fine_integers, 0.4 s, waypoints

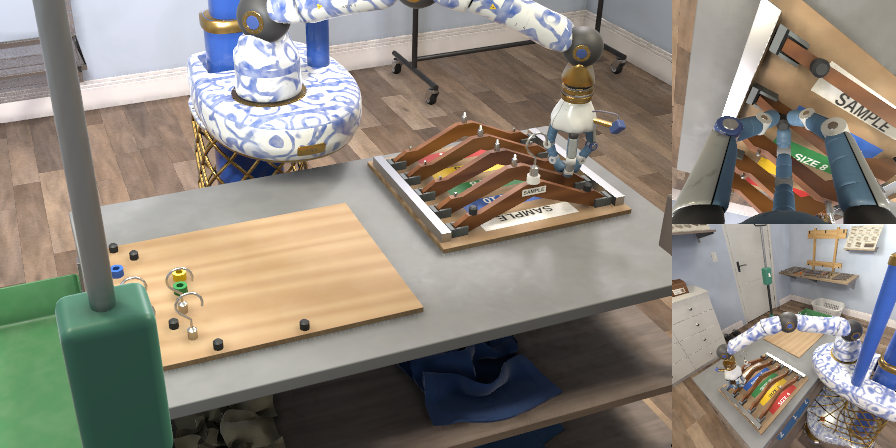R 453 496 65, -2 1 -100, 0 -100 -1, 12, tips 0 -14 146, 11 6 146, -13 7 146. Base. Camera 1868 -476 921, -82 28 -51, 33 94 -2
45277,49595,6451,-31340,23,294,1169,0,-1424,14575,1128,611,14609,-1260,712,14587,0,0,0

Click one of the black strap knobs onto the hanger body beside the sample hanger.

45271,49624,6272,-31338,15,294,1814,0,-1805,14601,1468,800,14640,-1558,869,14624,3,-8,0
